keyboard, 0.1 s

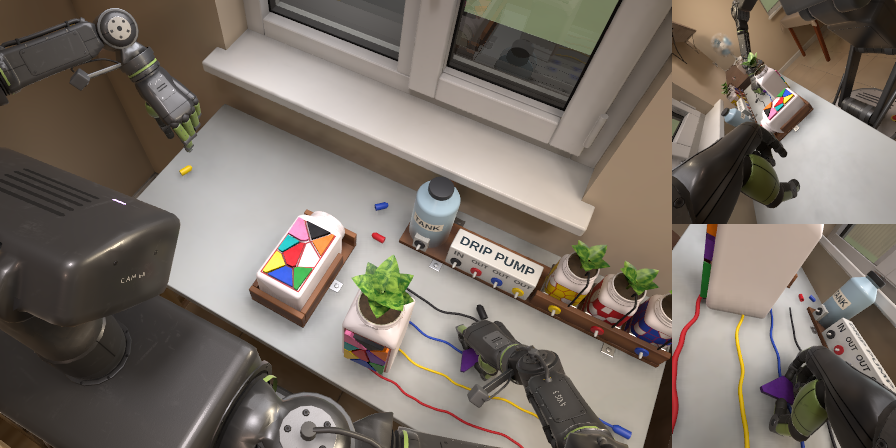R 261 1036 316, -1 100 0, -42 -1 91, 16, tips 17 24 106, 17 67 107, 6 44 68, -10 41 61, -21 40 55. L -310 807 677, 0 100 1, -77 0 64, 22, tips 15 -21 124, 15 -73 126, 6 -44 74, -9 -40 66, -21 -39 59. Base. Camera 1032, 0 86 51, 100 0 0

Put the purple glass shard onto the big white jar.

R> r7 x2
